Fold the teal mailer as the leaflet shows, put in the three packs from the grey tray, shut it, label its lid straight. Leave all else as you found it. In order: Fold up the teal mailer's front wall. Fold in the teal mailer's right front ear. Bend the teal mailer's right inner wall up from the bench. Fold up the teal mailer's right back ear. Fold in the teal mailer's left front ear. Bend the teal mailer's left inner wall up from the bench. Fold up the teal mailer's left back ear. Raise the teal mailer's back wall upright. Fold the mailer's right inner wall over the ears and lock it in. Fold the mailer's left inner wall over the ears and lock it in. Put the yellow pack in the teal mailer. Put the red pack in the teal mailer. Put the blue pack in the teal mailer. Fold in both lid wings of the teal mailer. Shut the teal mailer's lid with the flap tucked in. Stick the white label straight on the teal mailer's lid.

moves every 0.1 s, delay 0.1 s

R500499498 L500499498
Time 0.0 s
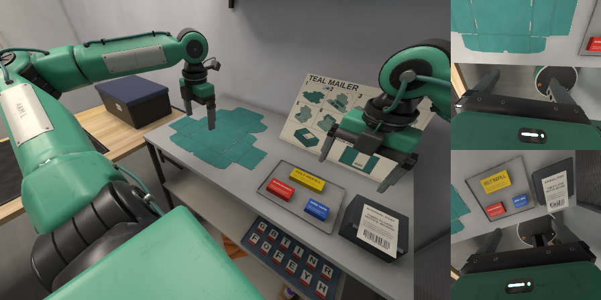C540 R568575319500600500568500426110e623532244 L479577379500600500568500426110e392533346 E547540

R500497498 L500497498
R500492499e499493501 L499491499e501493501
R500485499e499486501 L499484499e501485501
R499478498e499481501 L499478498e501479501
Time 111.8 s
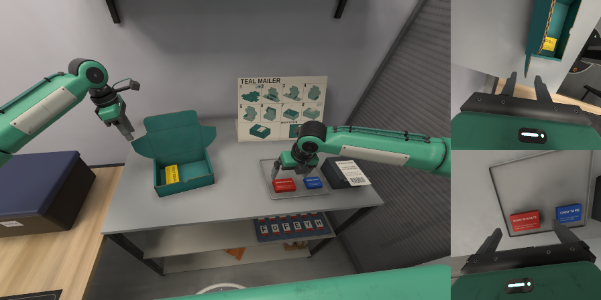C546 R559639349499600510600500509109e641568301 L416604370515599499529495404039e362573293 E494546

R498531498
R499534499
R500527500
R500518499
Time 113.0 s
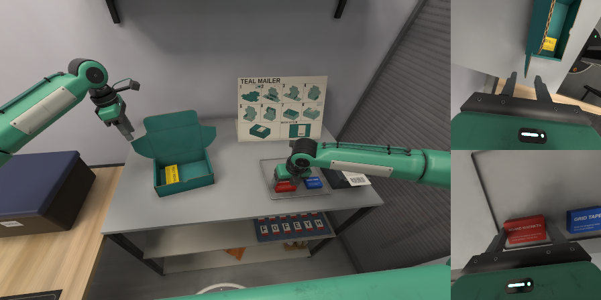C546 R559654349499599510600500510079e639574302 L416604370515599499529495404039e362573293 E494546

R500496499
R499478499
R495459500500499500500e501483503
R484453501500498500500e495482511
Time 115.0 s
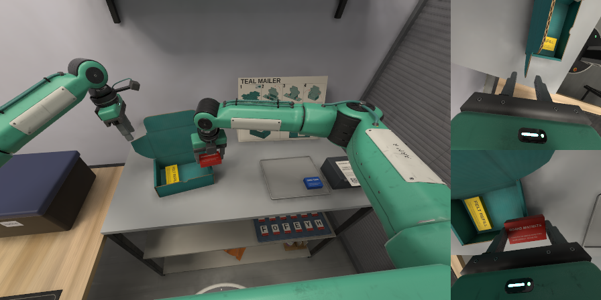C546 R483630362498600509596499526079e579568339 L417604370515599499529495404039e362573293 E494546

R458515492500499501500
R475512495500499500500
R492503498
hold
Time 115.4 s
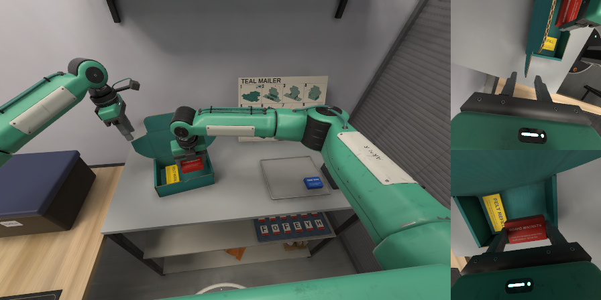C546 R469634359498600509596500528079e563572339 L417604370515599499529494404039e363573293 E494546

hold
hold
hold
R501520499
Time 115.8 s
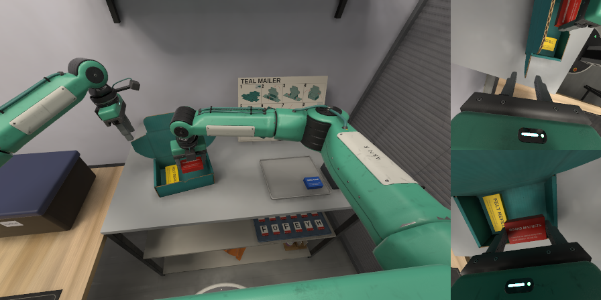C546 R469634359497600509596500528079e562572340 L417604370515599499529495404039e363573293 E494546

R501540499e497521496
R502547499e495522496
R501537500
R501524499
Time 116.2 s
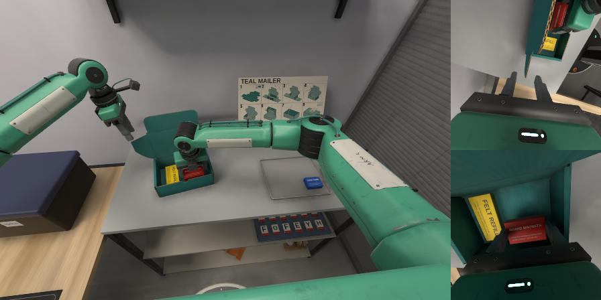C546 R469650359498600509596500528079e561578338 L417604370515599499529495404039e363573293 E494546

R501511499501500500510
R501502499
hold
hold
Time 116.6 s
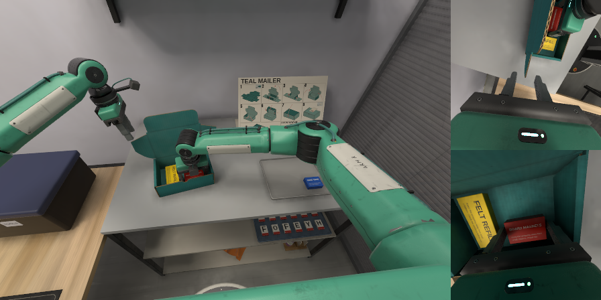C546 R469655359498599510596500528089e561582338 L417604370515599499529495404039e363573293 E494546

R501495499
R501477499
R502457499
R507447499e509474505
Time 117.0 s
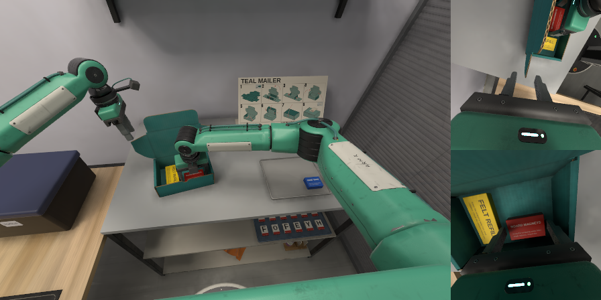C546 R469649359497599510596500528089e561581338 L417604370515599499529494404039e363573293 E494546

R514450498501501501500e516474504
R529463497501502501500e529479502
R545480495501502500500
R554492495502502500500
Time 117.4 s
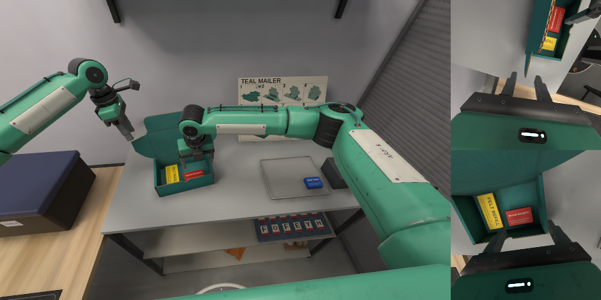C546 R478631359497599511596500526089e570569340 L417603370515599499529495404039e363572293 E494546

R556497494502503500500
R556500494502503500500e553499486
R556500494502502500500e552498483
R555500494502502500500e551498480
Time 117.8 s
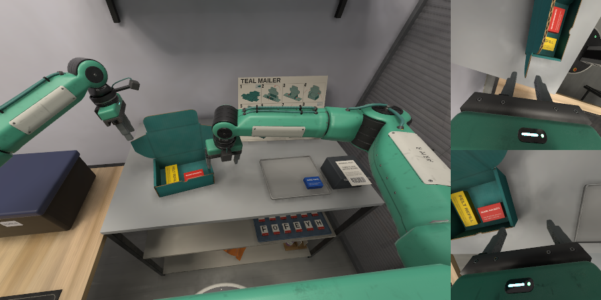C546 R501630356497599515597500523089e592569335 L416604370515599499529495404039e362573293 E494546

R556501494502502500503e550497477
R555500495502502500500e549496474
R554500495502503500500e547497471
R554500495e546496468
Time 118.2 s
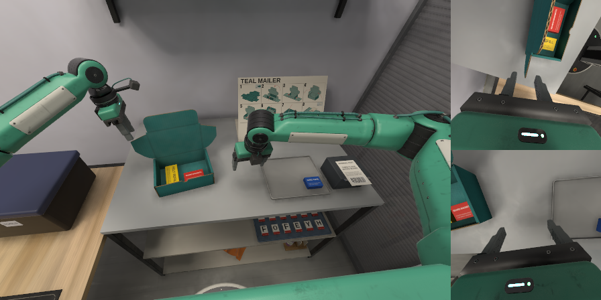C546 R524630354497598518598500520092e614567325 L416604370515599499529494404039e362573293 E494546

R554500494501502500500
R554499495502502500500
R553499495503503500503
R551500495502503500500
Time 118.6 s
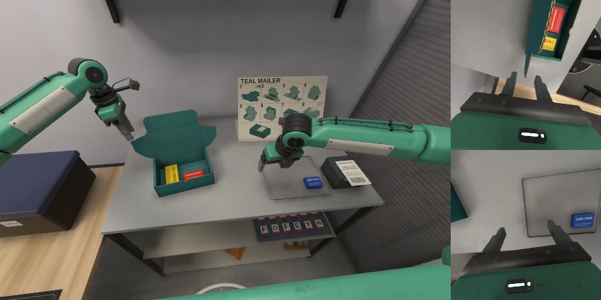C546 R547630352496598520599500517092e633565310 L416604370515599499529495404039e362573293 E494546

R551500495502502500500
R549500495502502500500e528493459
R548501495502503500500e524492460
R546504498502503500500
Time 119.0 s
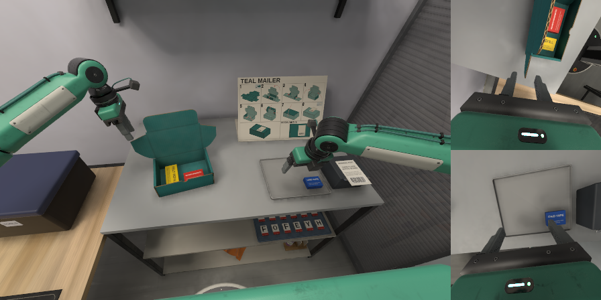C546 R568630350497597523599500513095e647563291 L416603370515599499529495404039e362573293 E494546

R544510500502502500500
R540517504502502500500
R533520506502502499500
R519514505
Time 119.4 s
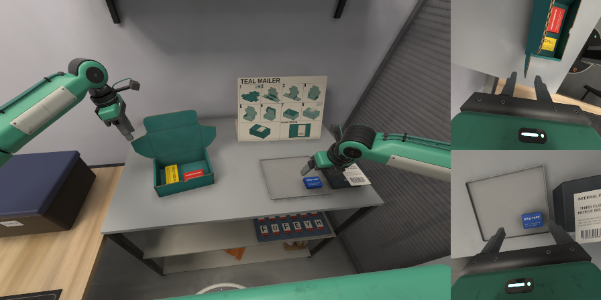C546 R586636351497597526600500510095e655563276 L416604371515599499529495404039e362573294 E494546

R506504501501501500500
hold
hold
R499499499
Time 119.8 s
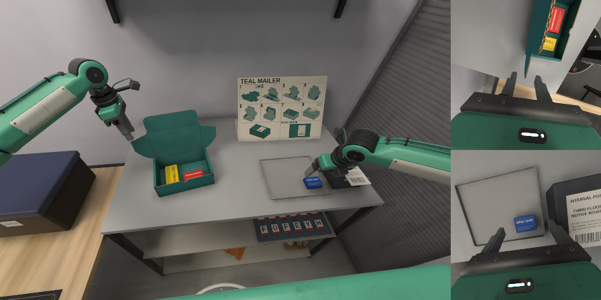C546 R589639352497596527600500509095e656563274 L416604370515599499529495404039e362573293 E494546

hold
R498499500
hold
hold
R499499499
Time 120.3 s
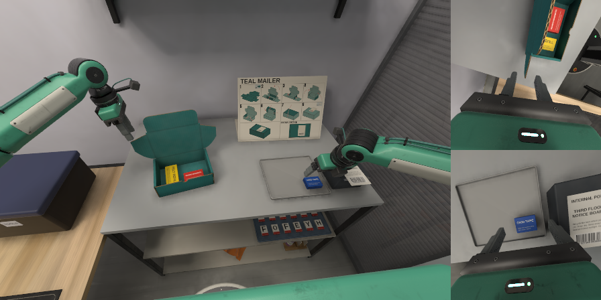C546 R589639352497596527600500509095e655563274 L416604370515599499529495404039e362573293 E494546

hold
hold
R499516499500499500481
R498531499500498500500
R499534499
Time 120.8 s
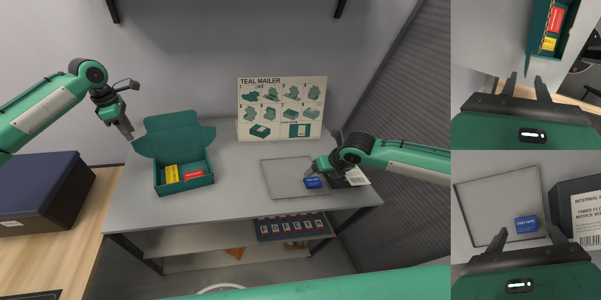C546 R588644352497596527600500510076e655564275 L416604371515599499529495404039e362573294 E494546

R499527499500499500500
R499517499
R500509499
hold
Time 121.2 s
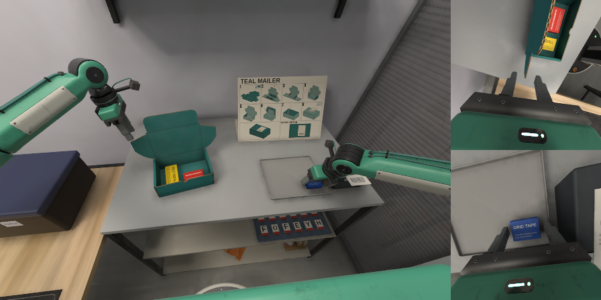C546 R588654352497596527599500511076e654567278 L416604370515599499529495404039e362573293 E494546

hold
R499499499500500500480
hold
hold
